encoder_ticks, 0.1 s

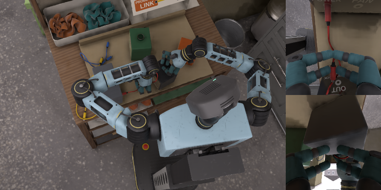R joints 58 33 -65 114 80 -68 -109, 400 51 1001, 0 64 -77, -100 0 0, 11, tips 19 -14 109, 19 14 109, -19 14 109, -19 -14 109. L joints 71 50 -83 128 -104 101 89, 342 170 937, -4 16 -99, 98 18 -1, 0, tips 19 4 109, 19 -7 109, -19 -12 108, -19 12 108. Torso joints 729. Base. Camera -154 327 2285, 31 -11 -94, -16 -99 7
2705,2420,1314,3348,2954,1271,811,11,19,-14,109,19,14,109,-19,14,109,-19,-14,109,2852,2612,1101,3510,859,3197,3055,0,19,4,109,19,-7,109,-19,-12,108,-19,12,108,729,0,0,2048

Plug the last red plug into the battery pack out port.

2701,2420,1313,3345,2953,1275,806,13,19,-14,109,19,15,110,-19,14,109,-19,-14,109,2834,2557,1096,3460,854,3214,3212,0,19,-1,106,19,0,105,-19,-8,105,-19,7,105,728,0,0,2048
